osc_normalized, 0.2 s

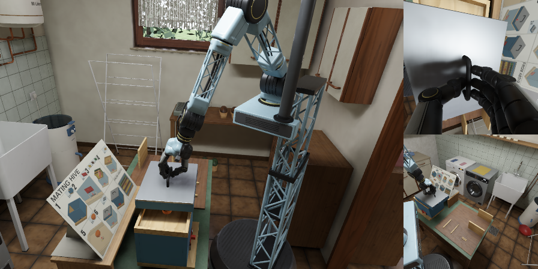R 292 579 354, 30 16 -94, 81 48 34, 6, tips 0 -21 175, 30 8 178, 0 9 177, -30 9 178. Camera -323 1296 1012, 48 -76 -45, -83 -56 6

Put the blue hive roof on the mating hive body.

[-0.141, 0.212, 0.002, 0.011, 0.012, 0.009, 1.00, 0.000, 0.000, 0.000, 0.000, 0.000, 0.000, 0.000, 0.000, 0.000, 0.000, 0.000, 0.000]
